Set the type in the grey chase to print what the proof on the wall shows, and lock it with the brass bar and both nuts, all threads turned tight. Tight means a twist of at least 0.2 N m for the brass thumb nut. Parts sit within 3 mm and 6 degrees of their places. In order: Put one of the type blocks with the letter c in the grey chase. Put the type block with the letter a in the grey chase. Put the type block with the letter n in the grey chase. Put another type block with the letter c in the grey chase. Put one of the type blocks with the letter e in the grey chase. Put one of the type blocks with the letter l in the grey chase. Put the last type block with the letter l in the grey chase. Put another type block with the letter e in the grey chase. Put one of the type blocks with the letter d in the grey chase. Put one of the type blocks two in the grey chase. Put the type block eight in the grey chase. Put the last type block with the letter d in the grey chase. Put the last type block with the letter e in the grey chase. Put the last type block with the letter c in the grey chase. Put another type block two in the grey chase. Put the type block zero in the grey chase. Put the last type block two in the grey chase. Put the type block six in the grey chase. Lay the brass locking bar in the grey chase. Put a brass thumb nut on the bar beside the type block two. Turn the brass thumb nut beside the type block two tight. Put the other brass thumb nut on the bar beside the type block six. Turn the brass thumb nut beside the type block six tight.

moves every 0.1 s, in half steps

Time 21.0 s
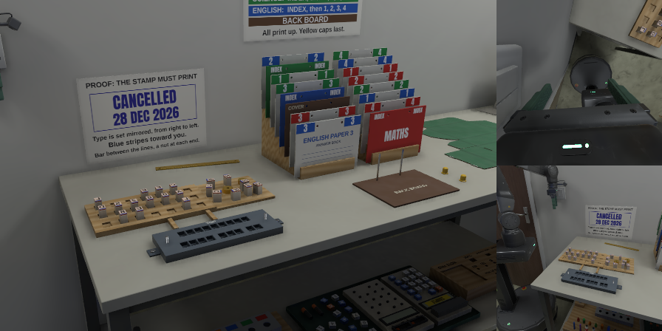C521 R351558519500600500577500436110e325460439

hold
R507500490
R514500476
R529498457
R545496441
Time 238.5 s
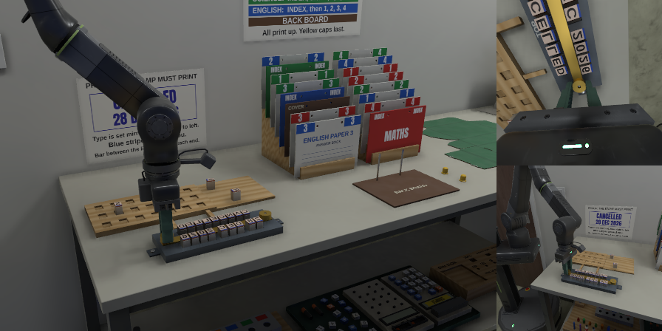C521 R460614456500600500517500401024e402484460

R497498501501618498500
R498498499500618500500
R498498499500618500500
R498498499500618500500
R497498501500618500500
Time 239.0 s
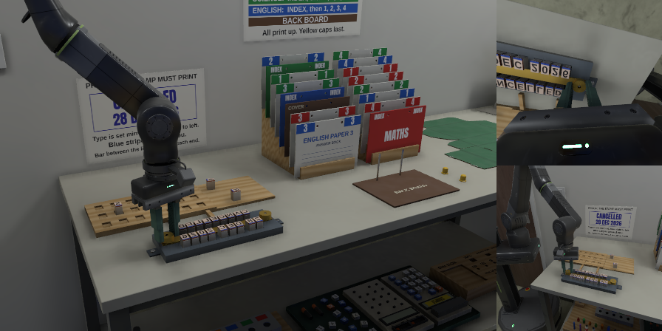C521 R460614456500600500420500440024e402484460

R497498501500618500500
R497498501500620500500
R497498501500620500500
R497498501500618500500
R497498501500618500500
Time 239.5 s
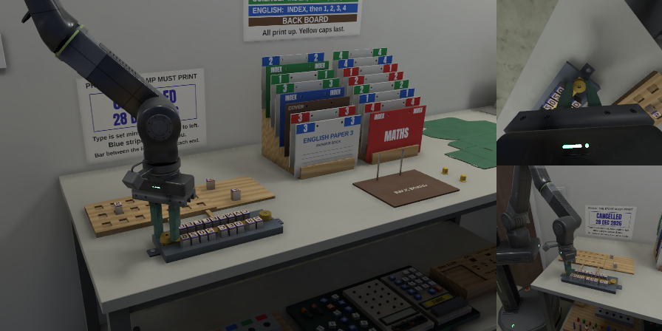C521 R460614456500600500410500544024e402484460

R497498501500610500500
R497498501500596500500
R497498501500566500500
hold
R497498501500506500500
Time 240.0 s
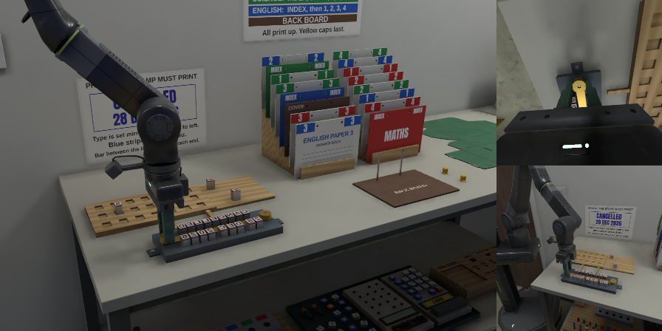C521 R460614456500600500460500592024e402484460

hold
R497498501500500500510
R497498501500500500507
hold
hold
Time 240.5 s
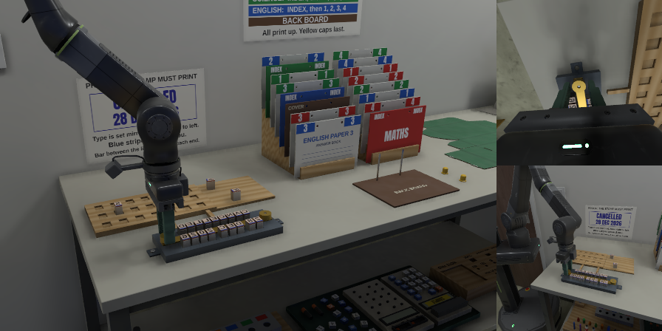C521 R460614456500600500461500592034e402484460

hold
R498494499500476500500
R498486499500438500500
R498486499500410500500
R497492501500398500500
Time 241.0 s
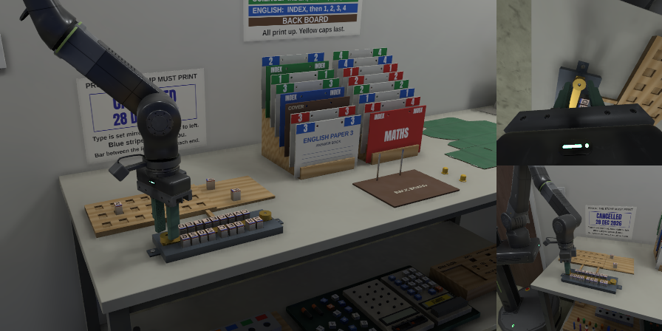C521 R460612456500600500422500563031e401483460

R497498501500392500500
R497498501501390498500
R496498499501390498500
R497498498500392500500
R498500499500392500500
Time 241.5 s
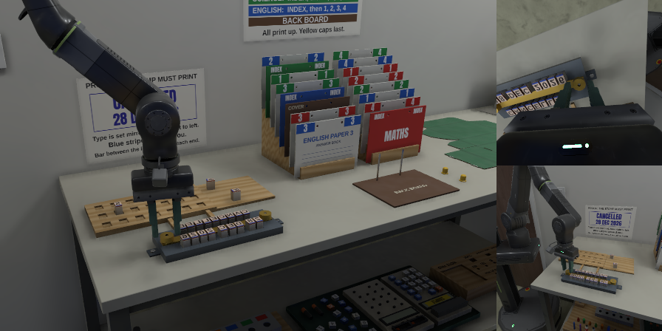C521 R460612456500600501406501467031e400483460

R499500502500392500500
R497498501500390500500
R497498501498390499500
R498498499498390499500
R497498501500392500500
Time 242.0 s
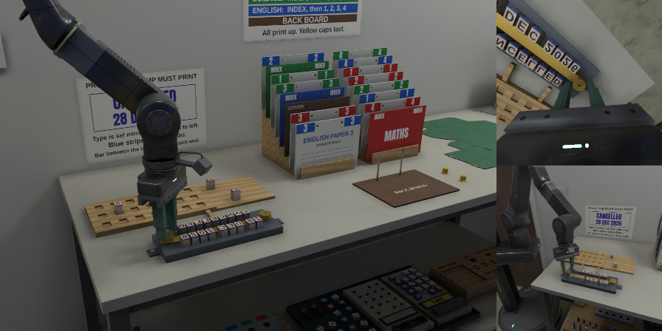C521 R460612456500600500479500402031e400483460

R497498501500392500500
R497498501500390500500
R497498501500390500500
R498498499500392500500
R498498499500392500500
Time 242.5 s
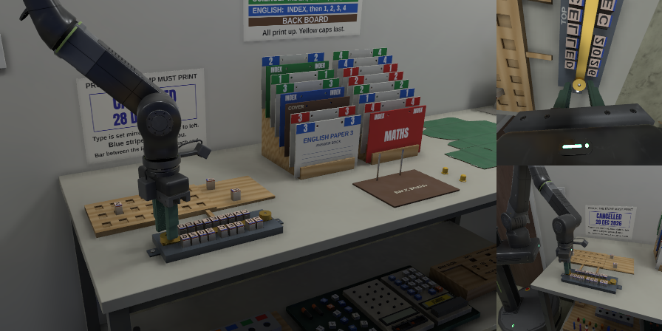C521 R460612456500600500571500430031e400483460

R497498501501390498500
R497498501501390498500
R497498501498392499500
R498500499498392499500
R497500501500390500500
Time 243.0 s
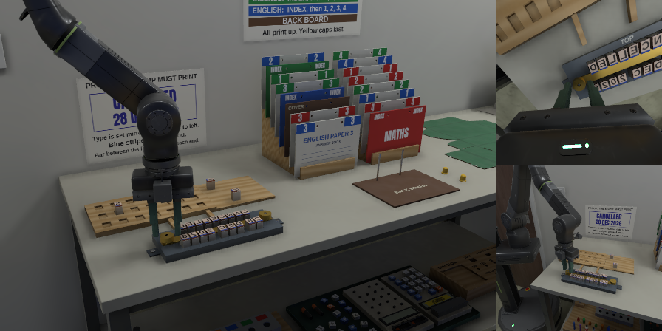C521 R460613456500600500597500524031e400483460

R496498499500390500500
R497498501500392500500
R497502501501400498500
R498510499501414498469
R498510499500442500500
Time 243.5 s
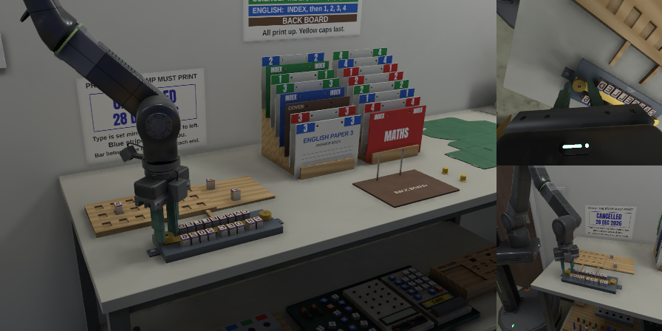C521 R460614456500600501543499590031e401484460

R497504501500474500500
R497500501
hold
hold
hold
R497498501500524500500
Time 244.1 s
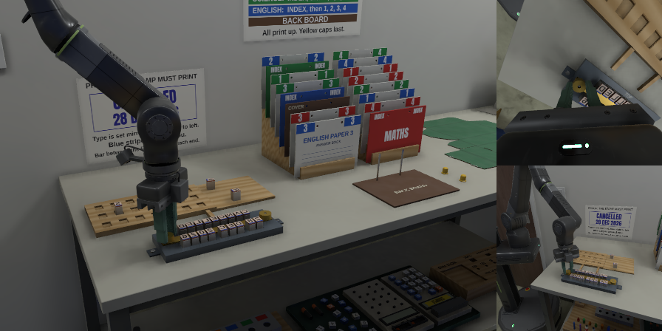C521 R460614456500600501539499592024e402484460

R497498501500562500500
R497498501500592500500
R497498501500608500500
R497498501500616500500
R497498501500618500500
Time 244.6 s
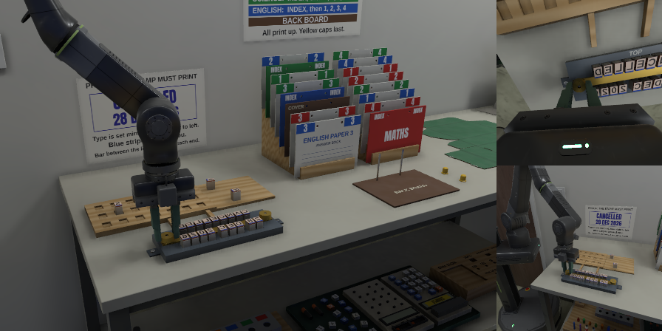C521 R460614456500600501597499525024e402484460

R497498501500618500500
R497498501500618500500
R497498501500618500500
R497498501500620500500
R499498502502620501500
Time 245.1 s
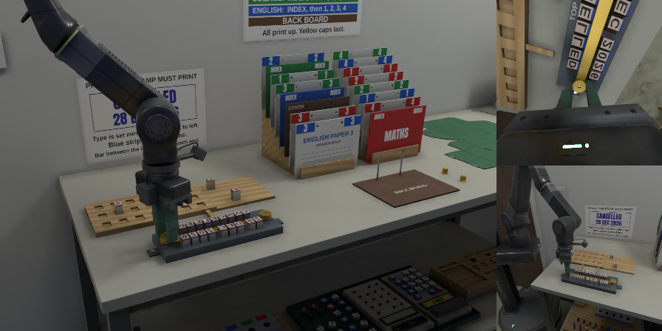C521 R460614456501600500566500425024e401484460

R499498502502618501500
R499498502502618501500
R499498502502618501500
R499498502500618500500
R497498501500618500500
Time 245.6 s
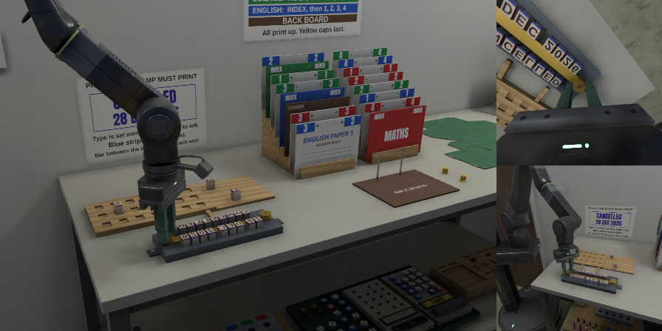C521 R460615456500600500464500407024e402484460

R498498499500620500500
R498498499500620500500
R498498499500618500500
R497498501500618500500
R497498501500618500500
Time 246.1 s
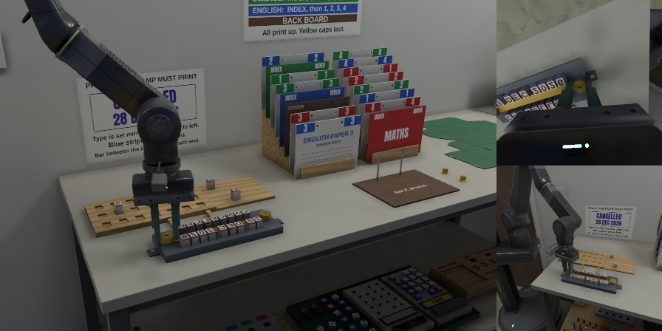C521 R460615456500600500400500490024e402484460

R497498501500618500500
R497498501500618500500
R497498501500618500500
R497498501500610500500
R497498501500596500500
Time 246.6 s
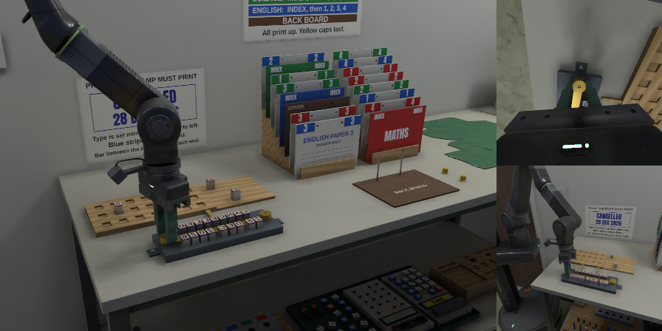C521 R460615456500600500442500582024e402484460

R497498501500566500500
R497498501500530500500
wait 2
R497498501500500500510
R497498501500500500507
hold
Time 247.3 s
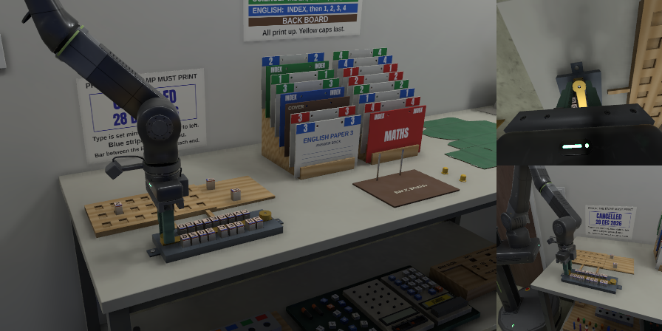C521 R460615456500600500461500592024e402484460

hold
hold
hold
R498496499500490500500
R498490499500458500500
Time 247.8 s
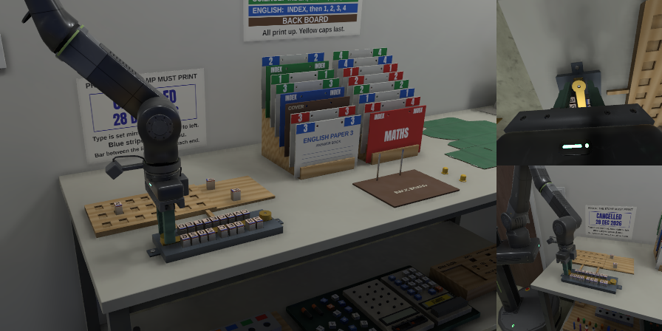C521 R460614456500600500458500591031e402484460

R498484499501422498500
R497488501501402498500
R496494499500394500500
R497498501500392500500
R498498499500392500500
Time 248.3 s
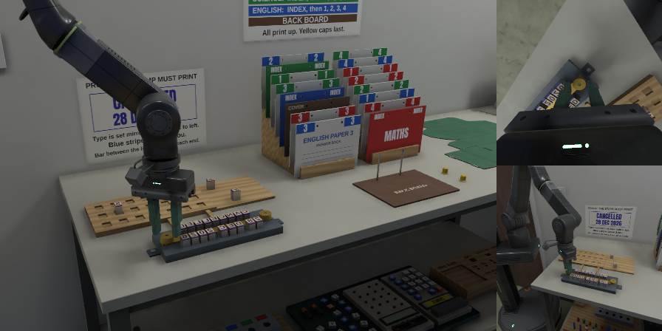C521 R460612456500600501401500517031e400483460

R497500501498390499500
R497498501498390499500
R497498501500392500500
R498498499500392500500
R498500499500390500500
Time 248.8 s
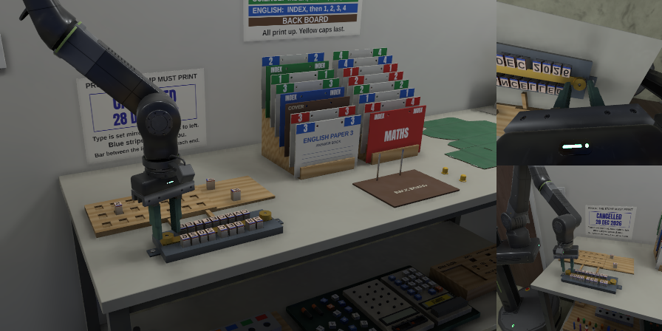C521 R461612456500600500433500425031e400483460

R497498501500390500500
R497498501500392500500
R497498501500392500500
R497498501500390500500
R497498501500390500500
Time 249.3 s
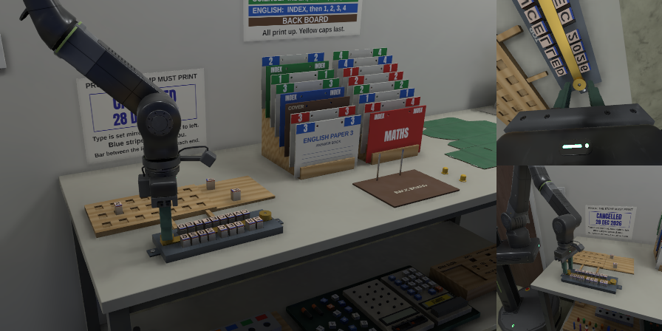C521 R460612456500600500529500404031e400483460

R498498499501392498500
R498498499501392498500
R497498501500390500500
R497498501498390499500
R497500501498390499500
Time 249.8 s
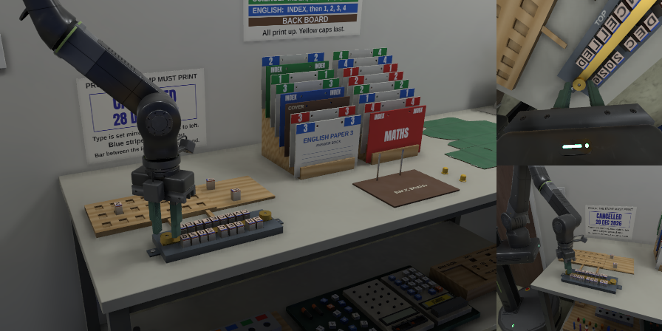C521 R460612456500600500596500474031e400483460

R497498501500392500500
R497498501500392500500
R498498499501390498500
R498498499501390498500
R498500499500394500500
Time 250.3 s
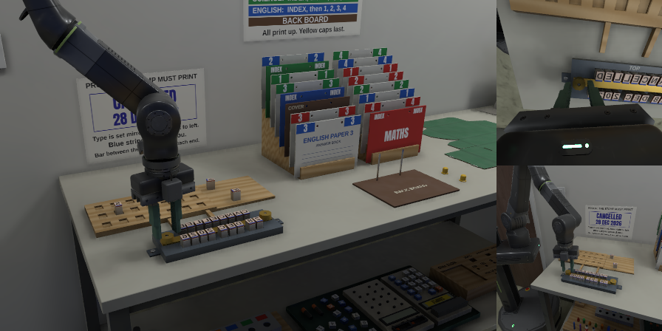C521 R461612456500600501573499568031e400483460

R497508501498406499500
R497514501498426499469
R497510501500458500500
hold
hold
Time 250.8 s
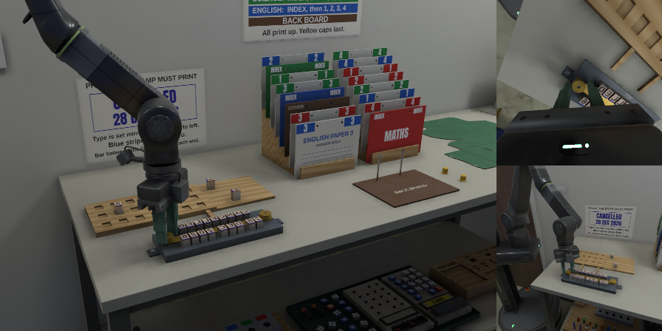C521 R460615456500600500537500593025e402484460

hold
R497498501
R497498501501510498500
R497498501501542498500
R497498501500578500500
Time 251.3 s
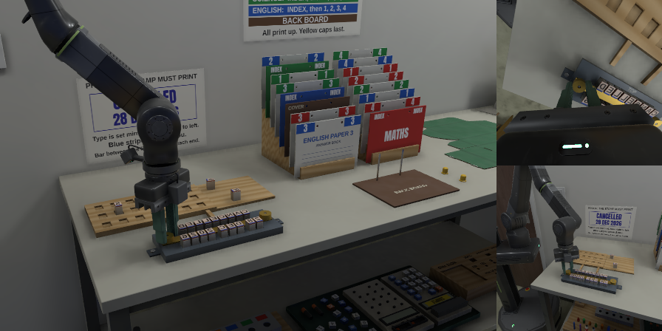C521 R460615456500600500556500583024e402484460

R497498501500602500500
R497498501500614500500
R497498501500618500500
R497498501500618500500
R497498501500618500500
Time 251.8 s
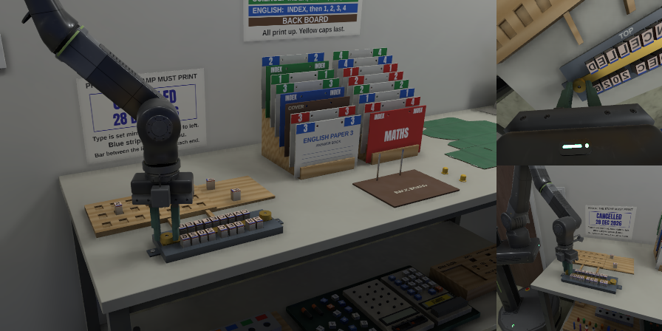C521 R460615456500600500600500503024e402484460

R497498501500618500500
R499498502500618500500
R499498502500618500500
R499498502500618500500
R499498502501618498500
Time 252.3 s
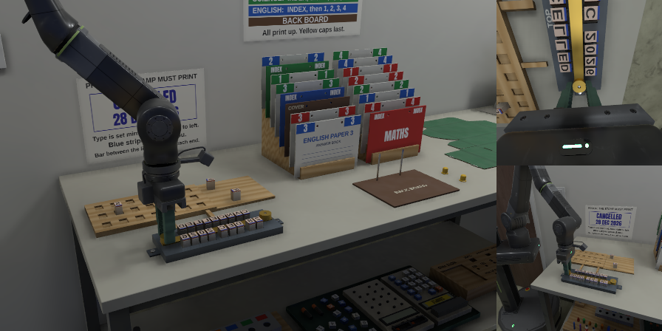C521 R460615456500600500539500408024e402484460

R499498502501618498500
R499498502500620500500
R499498502502620501500
R500498500501618498500
R498498499501618498500
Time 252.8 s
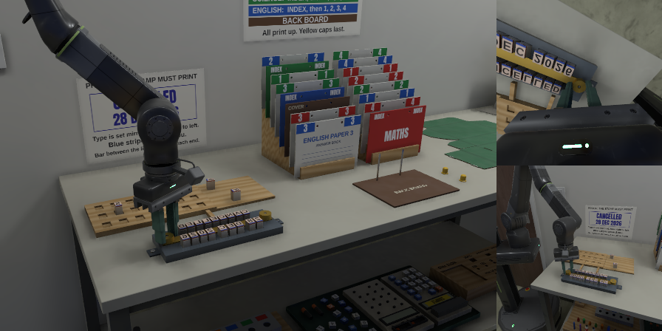C521 R460615456500600500444500417024e402484460

R498498499501618498500
R498498499500618500500
R497498501500618500500
R497498501500618500500
R497498501500618500500
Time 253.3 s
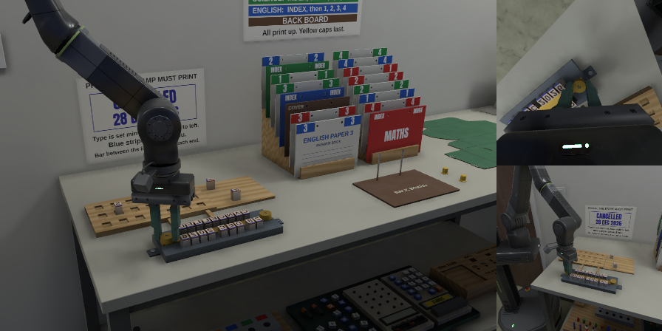C521 R460615456500600500403500523024e402484460

R497498501500618500500
R497498501500616500500
R497498501500604500500
R497498501500584500500
R497498501500548500500
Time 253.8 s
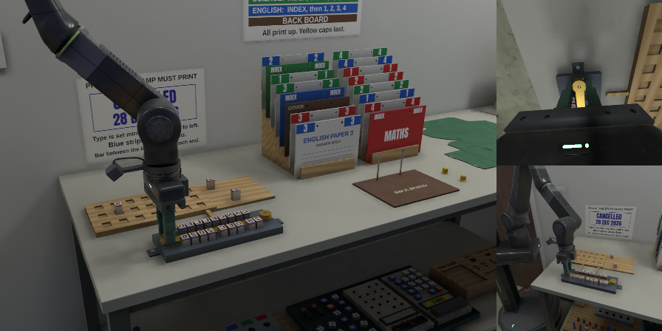C521 R460615456500600500458500591024e402484460

hold
hold
R497498501500500500510
R497498501500500500507
hold
hold
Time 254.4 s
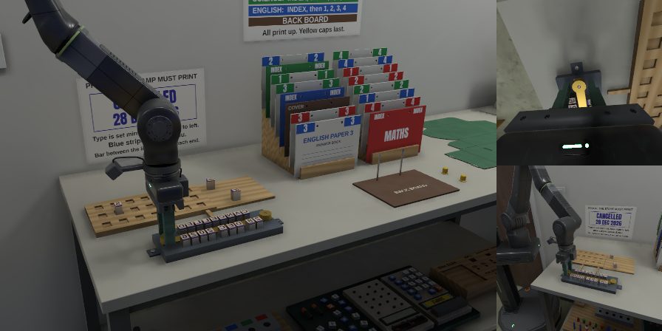C521 R460615456500600500461500592034e402484460

hold
R498492499500476500500
R498482499500438500500
R498482499501410498500
R496490499501396498500
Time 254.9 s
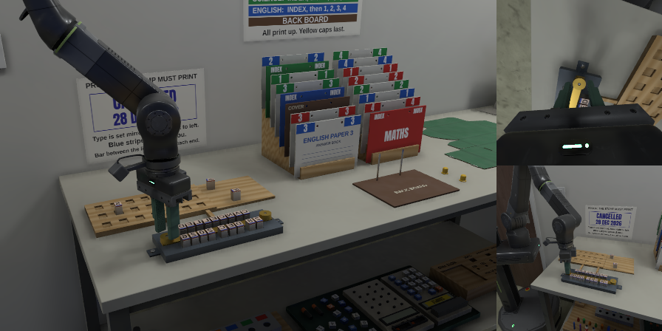C521 R460612456501600501422500563031e400483460

R496498499500392500500
R497500501500392500500
R500500500500392500500
R498498499498390499500
R497498501498390499500
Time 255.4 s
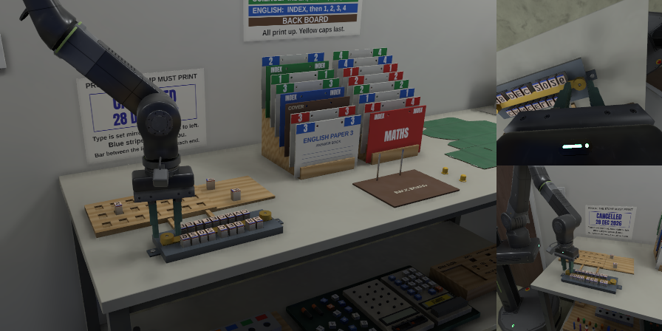C521 R460612456500600500406500467031e400483460

R497498501500390500500
R497498501500392500500
R497498501500392500500
R497498501500390500500
R498498499500390500500
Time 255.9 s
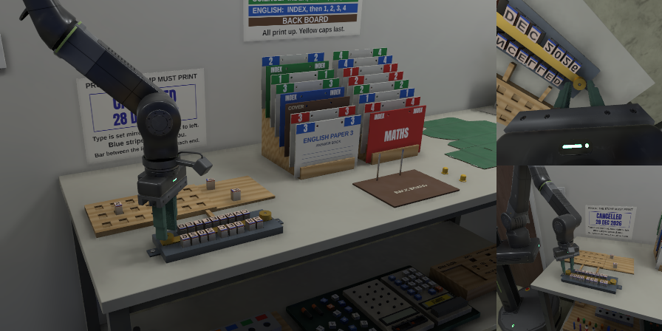C521 R460612456500600500479500402031e400483460

R498498499500392500500
R497498501500392500500
R497498501501390498500
R497498501501390498500
R498498499500392500500
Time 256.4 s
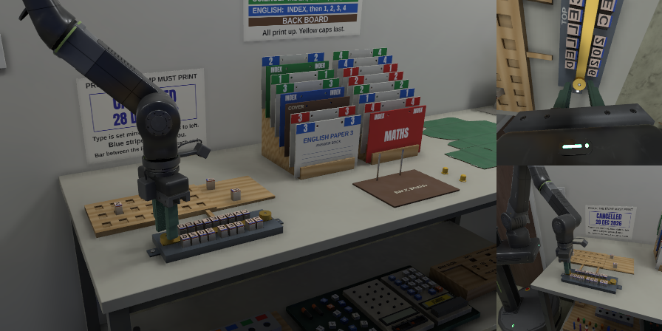C521 R460612456500600501571500430031e400483460

R497500501498392499500
R497500501498390499500
R497498501500390500500
R498498499500392500500
R498498499501392498500
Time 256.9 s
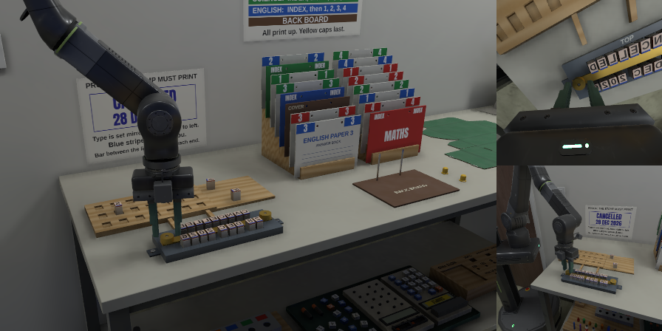C521 R461613456500600500597500523031e401483460

R497498501501390498500
R496498499500390500500
R497504501498400499500
R497512501498414499469
R497514501500442500500
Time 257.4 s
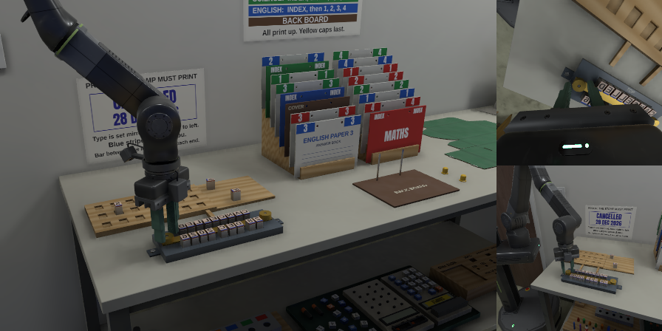C521 R460614456500600500543500591031e401484460

R498506499500474500500
hold
hold
hold
R497498501
R497498501501524498500
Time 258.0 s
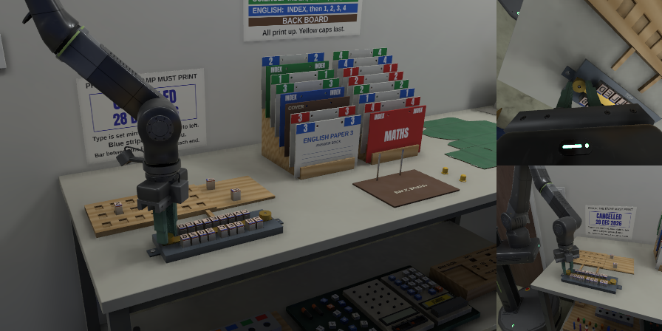C521 R460615456500600500537500593024e402484460

R497498501501562498500
R497498501500590500500
R497498501502600501500
R497498501502604501500
R497498501500604500500
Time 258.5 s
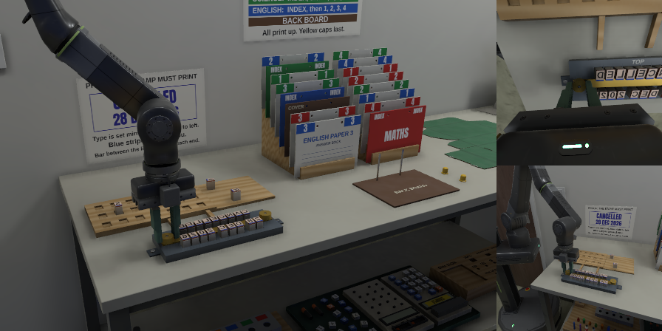C521 R460615456500600500587500549024e402484460

R497498501500604500500
R497498501500606500500
R499498502500606500500
R499498502500606500500
R499498502500604500500
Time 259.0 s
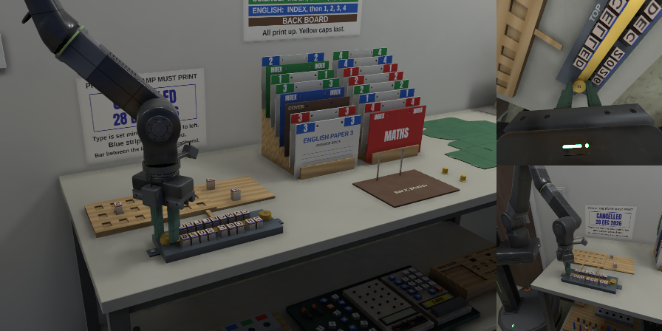C521 R460615456500600500584500446024e402484460

R499498502500604500500
R499498502500600500500
R499498502500592500500
R499498502500580500500
R499498502500570500500
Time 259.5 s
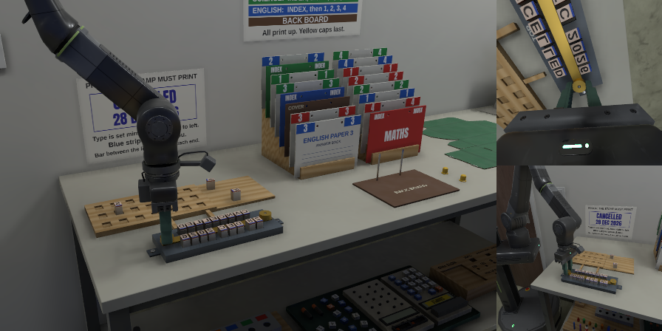C521 R460615456500600500513500401024e402484460

R500498500501558498500
R500498500501548498500
R497498501500542500500
R497498501500540500500
R497498501500530500500
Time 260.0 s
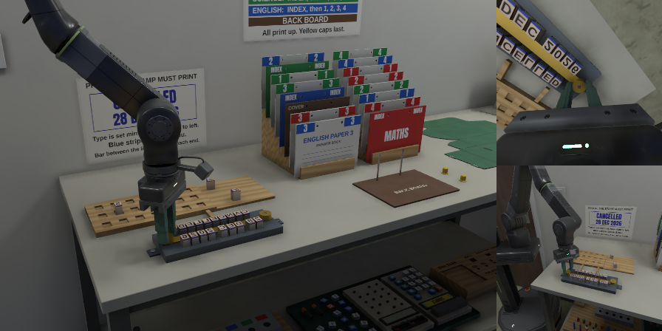C521 R460615456500600500471500404025e402484460

hold
hold
R497498501500502500510
R497498501500502500506
hold
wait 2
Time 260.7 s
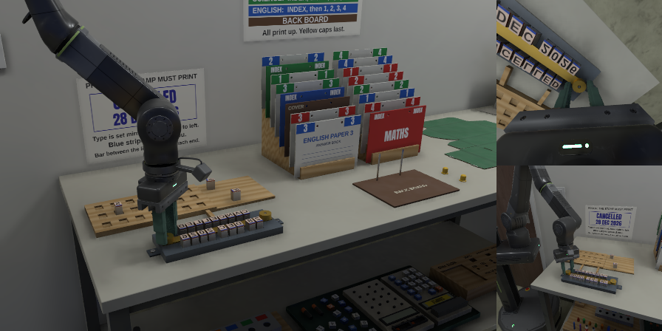C521 R460615456500600500465500406031e402484460

hold
hold
R498488499
R498474499501500498529
R500452500
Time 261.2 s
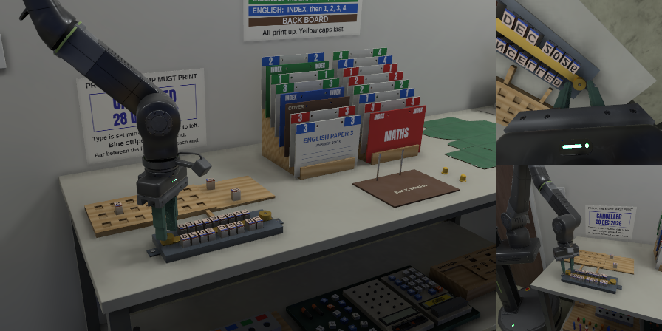C521 R460611456501600501465501406031e400483460

R503434502500500500540
R512424508500500500540
R519426511500500500540
R521430512500500500540
R523430513500500500539
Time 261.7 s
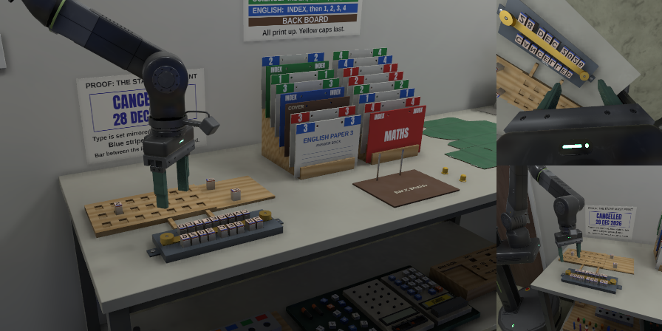C521 R465592458501600501465501406071e392477458

R523428513
R523430513
R521442512
R518460510
R510478507
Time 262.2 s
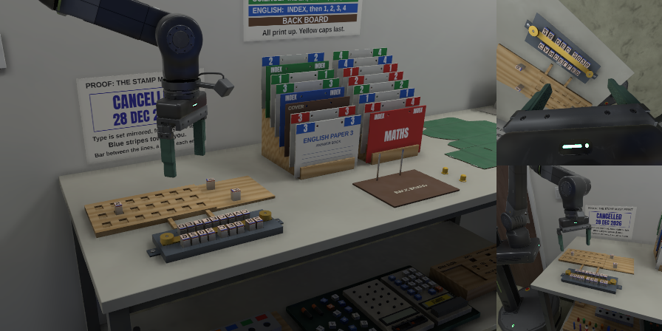C521 R471578461501600501465501406110e389475458

hold
R497496501
hold
hold
hold
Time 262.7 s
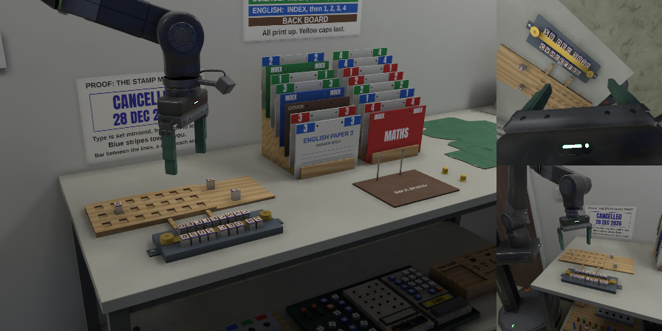C521 R471577462501600501465501406110e389475459

hold
hold
hold
hold
hold
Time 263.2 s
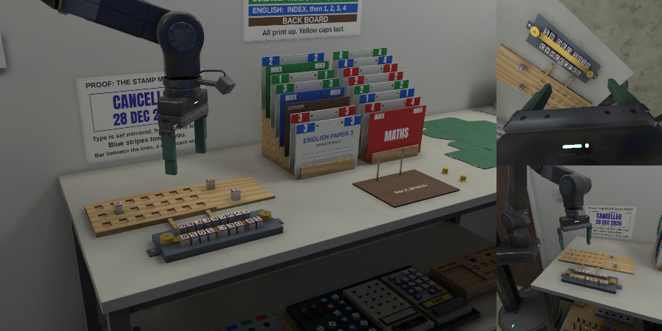C521 R471577462501600501465501406110e389475459

done
